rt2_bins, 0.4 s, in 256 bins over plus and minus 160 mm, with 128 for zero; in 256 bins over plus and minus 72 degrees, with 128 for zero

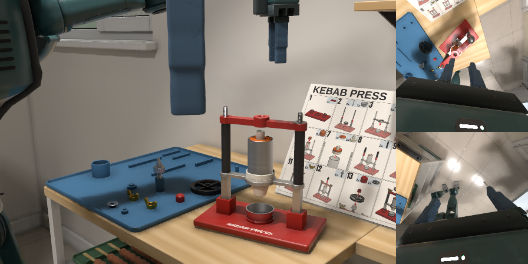R 378 -325 383, 0 0 -100, 0 -100 0, 110. L 553 195 362, 0 1 -100, 5 -100 -1, 34. Base. Camera 376 -652 425, 3 97 -24, 100 -3 -2

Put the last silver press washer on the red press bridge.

0 128 128 128 128 128 128 0 68 159 87 128 128 130 161 128 128 128
